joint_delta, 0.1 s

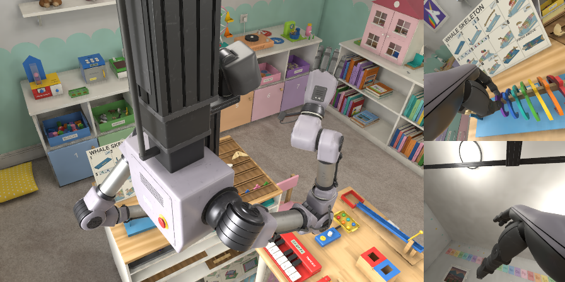R joints 57 6 132 -152 57 -170, 461 -76 909, 87 49 4, -3 -3 100, 96, tips 15 -12 123, 26 105 124, 5 106 125, -16 106 122, -40 102 103. L joints -52 5 118 -37 -75 110, 90 403 113, 1 4 -100, 5 -100 -4, 2, tips 14 -34 124, 21 -57 125, 5 -45 63, -12 -43 56, -28 -41 51. Torso joints 633. Base. Camera -365 -600 1388, 48 60 -64, 79 -62 2

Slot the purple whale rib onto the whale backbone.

Rt500500500i500500500r500500500 L500501499501500500499t501498500i500503499m500500500r500500500l500500500 B500500500
